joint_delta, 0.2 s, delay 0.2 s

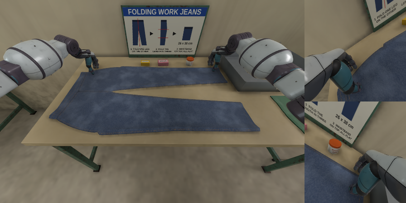R joints 100 41 -59 56 60 -57 12, 1004 -446 838, 1 0 -100, 100 -1 1, 56, tips 21 19 153, 30 96 154, 6 97 154. L joints 105 46 -73 64 66 -52 20, 978 427 830, 1 0 -100, -100 0 -1, 55, tips 21 -20 153, 30 -96 155, 6 -96 154. Torso joints 365. Base. Head 0 49. Camera 235 0 1312, 66 0 -75, 0 -100 0

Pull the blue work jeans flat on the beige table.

R498500500500500501500501t500500500i500501500m500500500 L499500500500499502500501t500500500i500501500m500501500 B500500500
